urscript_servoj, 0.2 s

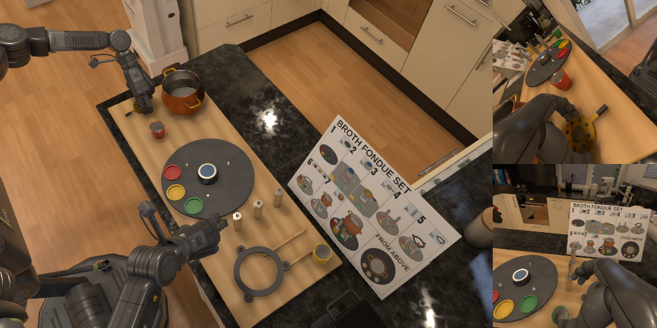R joints 100 85 -98 128 72 -47 73, 422 -266 215, 11 52 -85, 98 -21 0, 66, tips 15 7 125, 24 87 125, 6 88 125, -10 40 66, -21 39 60. L joints 80 49 -99 59 132 -69 -93, 510 325 27, 0 0 -100, -2 100 0, 58, tips 15 -11 124, 24 -84 125, 6 -84 125, -10 -42 56, -22 -41 51. Torso joints 389. Base. Camera 310 -640 1074, 30 45 -84, 84 -55 0
servoj([1.7520, 1.4804, -1.7112, 2.2276, 1.2609, -0.8259, 1.2812]) # right
rq_move(80) # right
set_thumb([0.015, 0.007, 0.125]) # right
set_index([0.024, 0.087, 0.125]) # right
set_middle([0.006, 0.088, 0.125]) # right
set_ring([-0.010, 0.040, 0.066]) # right
set_little([-0.021, 0.039, 0.060]) # right
servoj([1.3911, 0.8596, -1.7355, 1.0261, 2.3119, -1.2017, -1.6187]) # left
rq_move(101) # left
set_thumb([0.015, -0.011, 0.124]) # left
set_index([0.024, -0.084, 0.125]) # left
set_middle([0.006, -0.084, 0.125]) # left
set_ring([-0.010, -0.042, 0.056]) # left
set_little([-0.022, -0.041, 0.051]) # left
set_torso([0.389])
set_base([0.000, 0.000, 0.0000])

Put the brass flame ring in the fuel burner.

rq_move(81) # right
set_thumb([0.015, 0.006, 0.125]) # right
servoj([1.3953, 0.8622, -1.7342, 1.0292, 2.3114, -1.2060, -1.6155]) # left
rq_move(141) # left
set_thumb([0.016, -0.029, 0.122]) # left
set_index([0.023, -0.077, 0.125]) # left
set_middle([0.006, -0.074, 0.123]) # left
set_ring([-0.010, -0.043, 0.056]) # left
set_little([-0.021, -0.041, 0.051]) # left
set_base([0.000, 0.000, 0.0002])
